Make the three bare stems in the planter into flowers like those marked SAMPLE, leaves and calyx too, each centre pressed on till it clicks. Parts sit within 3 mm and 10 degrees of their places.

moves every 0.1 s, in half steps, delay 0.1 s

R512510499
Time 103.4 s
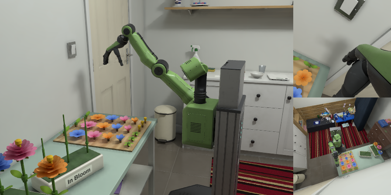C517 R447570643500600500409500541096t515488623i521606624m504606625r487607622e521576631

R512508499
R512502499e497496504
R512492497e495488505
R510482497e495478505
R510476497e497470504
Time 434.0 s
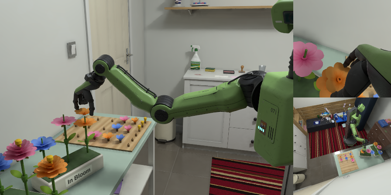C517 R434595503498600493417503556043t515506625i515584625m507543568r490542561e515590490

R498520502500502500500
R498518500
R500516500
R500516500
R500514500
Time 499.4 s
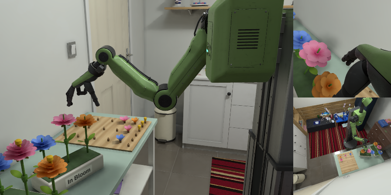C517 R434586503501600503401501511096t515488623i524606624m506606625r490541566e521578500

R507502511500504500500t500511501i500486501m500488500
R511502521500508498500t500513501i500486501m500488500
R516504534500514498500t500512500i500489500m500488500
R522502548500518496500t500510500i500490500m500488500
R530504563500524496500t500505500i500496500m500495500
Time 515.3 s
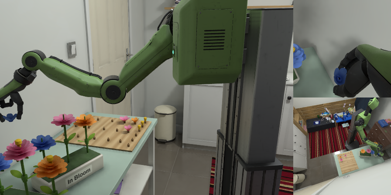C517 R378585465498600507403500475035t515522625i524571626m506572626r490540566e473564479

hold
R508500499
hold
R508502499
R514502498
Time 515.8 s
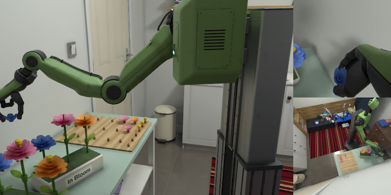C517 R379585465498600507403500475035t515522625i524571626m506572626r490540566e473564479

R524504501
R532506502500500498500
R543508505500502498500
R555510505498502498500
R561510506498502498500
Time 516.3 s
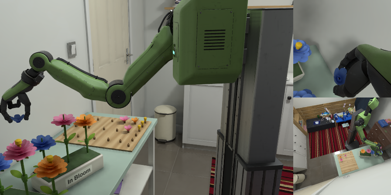C517 R387587466499600506403501475035t515522625i524571626m506572626r490540566e479570479

R564508508500502498500
R560506509
R551506508
R541504505
R531502502
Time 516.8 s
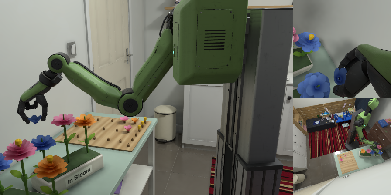C517 R400588468500600506403501476035t515522625i524571626m506572626r490540566e487577480

R520502500
R510502499
hold
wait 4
R502500498
hold
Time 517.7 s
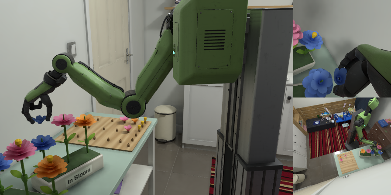C517 R403588469500600506403502476035t515522625i524571626m506572626r490540566e490579481

hold
hold
R507506493500498500500
R510510487500496500500
R515520478498494500500
R515526472498492500500
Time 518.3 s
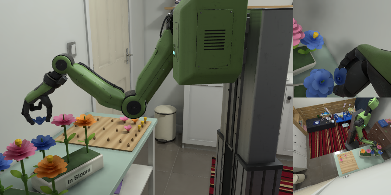C517 R403589467500600506403502475035t515522625i524571626m506572626r490540566e490579480

R513534474500492500500
R510536483
R507532491500498500500
R505522495
R504512498
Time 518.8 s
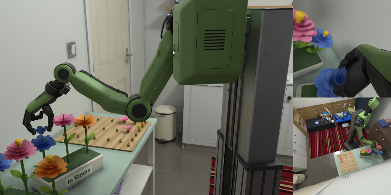C517 R405597463500600505405502470035t515522625i524571626m506572626r490540566e495581477

hold
hold
hold
R502506500500502500500
R500510500
R500512500500502500500
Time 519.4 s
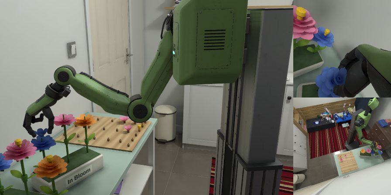C517 R405599463500600505404502471035t515522625i524571626m506572626r490540566e496582478

R500508500500502500500
R502508500
R502506498
R504506498
R504504498
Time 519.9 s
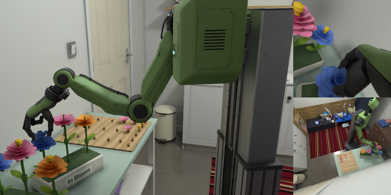C517 R404601464501600505404502472035t515522625i524571626m506572626r490540566e496582478

R504504498
R504502498
hold
hold
R504500498500502500500
R504500498498504498500t500497500i500504500m500504500
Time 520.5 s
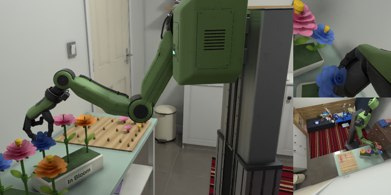C517 R404602464501600505404502472035t515522625i524571626m506572626r490540566e496582478

Rt500495500i500505500m500505500
hold
hold
hold
hold
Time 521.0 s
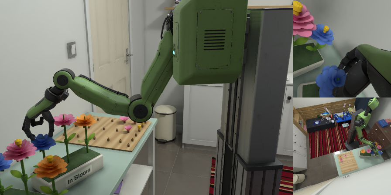C517 R404602463501600504404502473045t515517625i524576626m506577626r490540566e496582478

hold
R504492498
R504484498
R504476498
R506472497
R506468497500498500500
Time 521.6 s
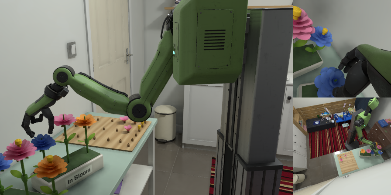C517 R404598464501600504404502473045t515517625i524576626m506577626r490540566e494581478

R504466498
R504468498
R504474498
R504486498
hold
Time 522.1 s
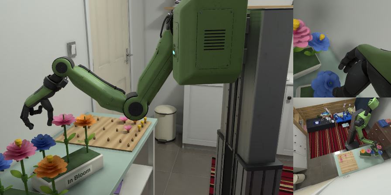C517 R404591464501600504404502472045t515517625i524576626m506577626r490540566e491579477

hold
hold
B498500503
B490500511
B478500524
B465499538
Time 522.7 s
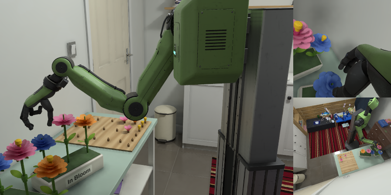C517 R407591460502600504405503470045t515517625i524576626m506577626r490540566e494579476

R511494495 B455498550
B446497560
B439496567
R502502498 B432496570
B428496573
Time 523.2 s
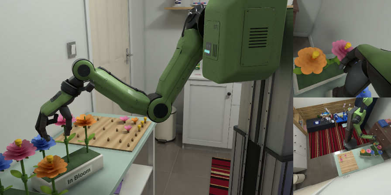C517 R435590436501600503414502450045t515517625i524576626m506577626r490540566e516579466

R512502466502500502500 B429495575
B432495576
B437496571
B440496564
B449497556
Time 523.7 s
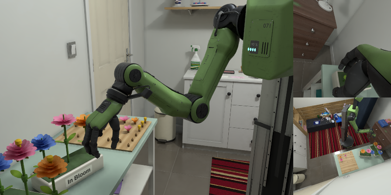C517 R482588409497600504429501429045t515517625i524576626m506577626r490540566e546578463

B459498545
B471499531
R487506512 B482499519
hold
R510508487 B499499494
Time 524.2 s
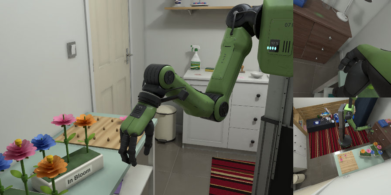C517 R496590404498600503437501423045t515517625i524576626m506577626r490540566e558578463

R499508492502500500500 B501499482
B501499469
R496512513 B501499458
R503508506 B500499448
B500499439
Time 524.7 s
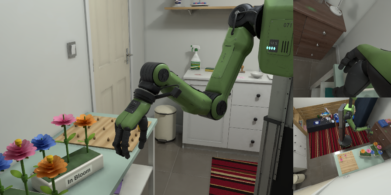C517 R488590420499600504428502430045t515517625i524576626m506577626r490540566e556578471

B500499431
R496510502 B500499425
B499499421
B499499418
B500499416
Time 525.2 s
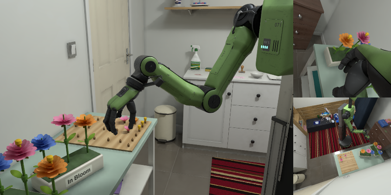C517 R478590455500600505414502449045t515517625i524576626m506577626r490540566e556578487

B500499416
B500499419
B499499423
B499499429
B499499436
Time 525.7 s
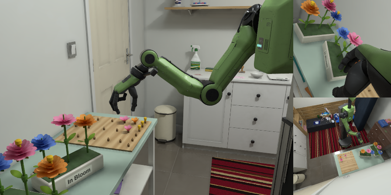C517 R478590499501600504403502476045t515517625i524576626m506577626r490540566e562578508

B500499443
B500499454
R498512498 B500499465
B499499477
B499499488
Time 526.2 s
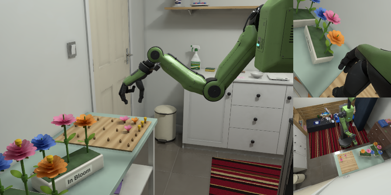C517 R484590525502600504400502493045t515517625i524576626m506577626r490540566e569578521

R500508498 B503499495
B514499494
B528499490
B541499490
B551499489
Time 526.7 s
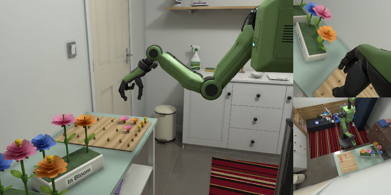C517 R480589533502600504400502498045t515517625i524576626m506577626r490540566e566578524

B560499484
B565499480
B568499479
R504508501 B567500478
B563500479
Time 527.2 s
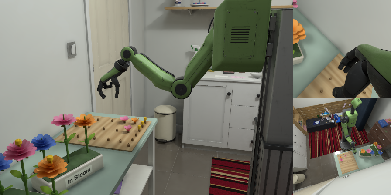C517 R447593555504600503400503507045t515517625i524576626m506577626r490540566e536579537

B555500480
R521488491 B546500482
B535501487
R496504497 B522501493
B510501498
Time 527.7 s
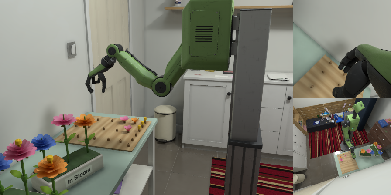C517 R433591569503600503401503513045t515517625i524576626m506577626r490540566e519579546

hold
hold
hold
hold
hold
